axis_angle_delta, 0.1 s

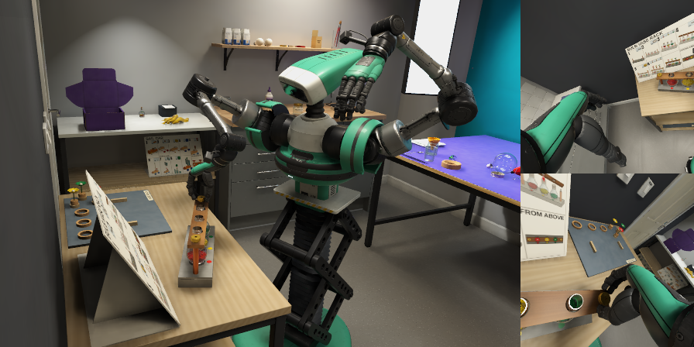R 438 -151 145, -1 0 -100, 21 -98 0, 29, tips 15 25 125, 24 69 125, 6 68 125, -10 40 66, -21 39 60. L 370 304 485, 0 0 -100, -100 0 0, 96, tips 15 12 123, 21 -106 124, 4 -106 125, -13 -107 122, -28 -104 102. Base. Camera 1289 770 656, -74 -59 -32, -64 77 5

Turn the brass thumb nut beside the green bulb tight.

right position: -0.1 0.0 0.0; rotation: -0.01 -0.02 1.00 26.0; thumb: 0.0 0.0 0.0; index: 0.0 0.0 0.0; middle: 0.0 0.0 0.0; ring: 0.0 0.0 0.0; little: 0.0 0.0 0.0
left position: 0.0 0.0 0.0
base: 0.0 0.0 0.0
